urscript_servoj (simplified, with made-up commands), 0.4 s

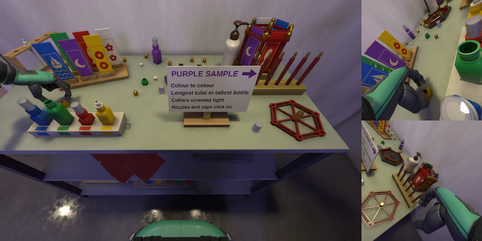R joints 79 65 -22 64 82 -98 -37, 539 -526 1050, -1 0 -100, 87 49 0, 38, tips 15 20 124, 23 73 125, 6 73 125, -10 40 66, -21 39 60. L joints 66 72 -54 74 106 -62 -49, 568 453 837, 1 0 -100, -77 64 0, 37, tips 15 -21 124, 24 -73 125, 6 -74 126, -10 -40 66, -21 -39 60. Torso joints 182. Base. Head 0 40. Camera 171 0 1219, 61 0 -79, 0 -100 0
right: servoj([1.3864, 1.1375, -0.3914, 1.1155, 1.4382, -1.7137, -0.6505])
right: rq_move(154)
right: set_thumb([0.015, 0.020, 0.124])
right: set_index([0.023, 0.073, 0.125])
right: set_middle([0.006, 0.073, 0.125])
right: set_ring([-0.010, 0.040, 0.066])
right: set_little([-0.021, 0.039, 0.060])
left: servoj([1.1522, 1.2602, -0.9364, 1.2860, 1.8561, -1.0818, -0.8524])
left: rq_move(156)
left: set_thumb([0.015, -0.021, 0.124])
left: set_index([0.024, -0.073, 0.125])
left: set_middle([0.006, -0.074, 0.126])
left: set_ring([-0.010, -0.040, 0.066])
left: set_little([-0.021, -0.039, 0.060])
set_torso([0.182])
set_base([0.000, 0.000, 0.0000])
set_head([-0.0004, 0.7053])

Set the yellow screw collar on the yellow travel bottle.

right: rq_move(153)
right: set_index([0.023, 0.074, 0.125])
right: set_ring([-0.010, 0.039, 0.066])
right: set_little([-0.021, 0.039, 0.059])
left: servoj([1.1255, 1.2584, -0.9351, 1.2819, 1.8727, -1.0538, -0.8727])
left: rq_move(155)
set_base([0.000, 0.000, -0.0001])
